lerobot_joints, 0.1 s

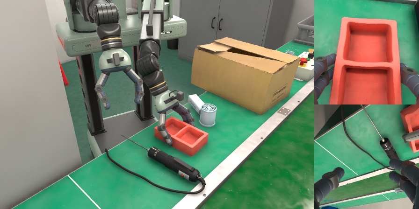R joints 6 94 62 0 -66 -88, 641 -230 182, 46 -5 -89, 13 99 1, 72, tips 0 -45 145, 12 44 147, -12 44 147. L joints -29 77 164 -31 -57 154, 675 -53 28, 52 21 -83, 38 -93 0, 92, tips 0 56 146, 12 -53 147, -12 -53 147. Torso joints 607. Camera 1266 -422 575, -76 37 -53, 44 90 -1
{"right_j1.pos": 5.6, "right_j2.pos": 93.7, "right_j3.pos": 61.9, "right_j4.pos": -0.3, "right_j5.pos": -66.0, "right_j6.pos": -88.2, "right_grip.pos": 57, "right_thumb_x.pos": 0.0, "right_thumb_y.pos": -45.1, "right_thumb_z.pos": 145.4, "right_index_x.pos": 11.5, "right_index_y.pos": 44.2, "right_index_z.pos": 146.7, "right_middle_x.pos": -11.5, "right_middle_y.pos": 44.4, "right_middle_z.pos": 146.7, "left_j1.pos": -28.8, "left_j2.pos": 76.5, "left_j3.pos": 164.1, "left_j4.pos": -31.0, "left_j5.pos": -57.4, "left_j6.pos": 153.5, "left_grip.pos": 73, "left_thumb_x.pos": 0.0, "left_thumb_y.pos": 56.4, "left_thumb_z.pos": 145.8, "left_index_x.pos": 11.5, "left_index_y.pos": -53.0, "left_index_z.pos": 146.8, "left_middle_x.pos": -11.5, "left_middle_y.pos": -53.1, "left_middle_z.pos": 146.9, "t1.pos": 607.5}

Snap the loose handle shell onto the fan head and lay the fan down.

{"right_j1.pos": 5.6, "right_j2.pos": 93.7, "right_j3.pos": 61.7, "right_j4.pos": -0.3, "right_j5.pos": -66.0, "right_j6.pos": -88.2, "right_grip.pos": 57, "right_thumb_x.pos": 0.0, "right_thumb_y.pos": -44.9, "right_thumb_z.pos": 145.4, "right_index_x.pos": 11.5, "right_index_y.pos": 44.9, "right_index_z.pos": 146.6, "right_middle_x.pos": -11.5, "right_middle_y.pos": 44.6, "right_middle_z.pos": 146.6, "left_j1.pos": -29.5, "left_j2.pos": 77.8, "left_j3.pos": 154.8, "left_j4.pos": -30.7, "left_j5.pos": -58.9, "left_j6.pos": 153.4, "left_grip.pos": 86, "left_thumb_x.pos": 0.0, "left_thumb_y.pos": 63.9, "left_thumb_z.pos": 145.8, "left_index_x.pos": 11.5, "left_index_y.pos": -62.0, "left_index_z.pos": 146.8, "left_middle_x.pos": -11.5, "left_middle_y.pos": -61.6, "left_middle_z.pos": 146.9, "t1.pos": 607.5}
